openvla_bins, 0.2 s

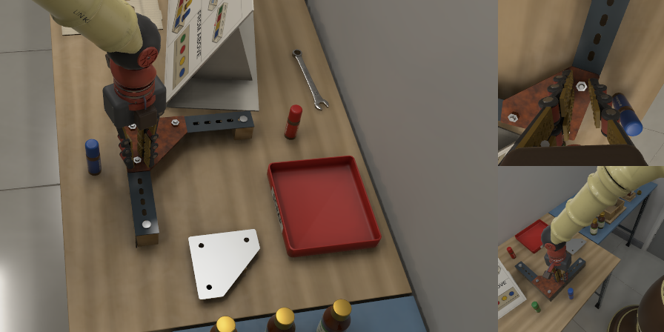R -199 -19 1259, -10 59 80, -84 38 -38, 20. Camera 1079, 11 -59 -80

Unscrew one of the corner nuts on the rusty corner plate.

128 128 128 121 174 190 39
